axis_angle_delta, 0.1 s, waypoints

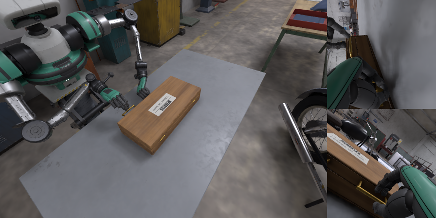R 411 65 92, 52 1 -85, 85 0 52, 18, tips 15 31 124, 24 62 126, 6 65 126, -10 40 66, -21 39 60. L 432 236 18, 74 1 -67, 0 100 1, 0, tips 16 -37 124, 18 -48 123, 6 -43 68, -10 -40 60, -21 -39 54. Base. Camera 918 -227 681, -42 51 -75, 81 59 -5

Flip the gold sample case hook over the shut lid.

right position: -0.1 -5.0 6.0; rotation: 0.07 -0.99 0.10 0.6; gripper: 5.9; thumb: 0.0 -2.2 0.0; index: 0.0 2.1 0.0; middle: 0.0 1.9 -0.1; ring: 0.0 0.0 -0.1; little: 0.0 0.0 0.0
left position: 0.1 -1.8 3.0; rotation: -0.58 -0.70 -0.41 0.2; gripper: 0.0; thumb: 0.1 -1.9 -0.7; index: 0.2 1.4 -0.7; middle: 0.0 -0.1 -0.5; ring: -0.1 -0.2 -0.3; little: 0.0 -0.1 -0.2
base: 0.0 -0.1 0.0
